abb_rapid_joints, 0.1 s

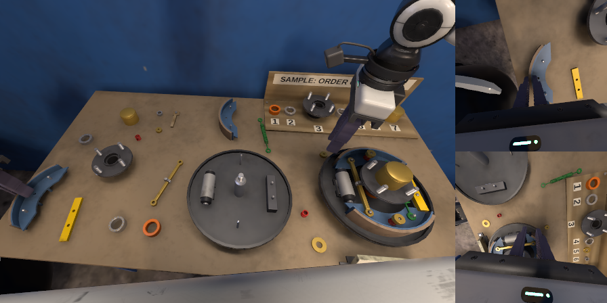R joints 112 60 -110 115 99 -84 -11, 411 -276 145, 0 0 -100, 89 -45 0, 25. L joints 107 82 -123 96 91 -74 2, 393 502 38, 0 0 -100, -18 -98 0, 10. Torso joints 368. Base. Head -4 54. Camera 143 -5 506, 58 -4 -81, -7 -100 0
T_ROB_R: MoveAbsJ [111.9,59.9,-110.4,114.5,99.3,-84.4,-10.9], vmax, fine, tool0;
T_ROB_R: g_MoveTo 24.5;
T_ROB_L: MoveAbsJ [107.3,82.4,-122.9,95.8,90.8,-74.4,2.1], vmax, fine, tool0;
T_ROB_L: g_MoveTo 10.3;
Set_torso [367.5];
Set_base [0.0,0.0,0.0];
Set_head [-4.2,54.3];

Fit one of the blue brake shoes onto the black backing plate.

T_ROB_R: MoveAbsJ [111.9,60.0,-110.5,114.5,99.2,-84.4,-11.0], vmax, fine, tool0;
T_ROB_L: MoveAbsJ [109.5,82.6,-120.1,99.2,90.8,-79.1,2.9], vmax, fine, tool0;
T_ROB_L: g_MoveTo 0.3;
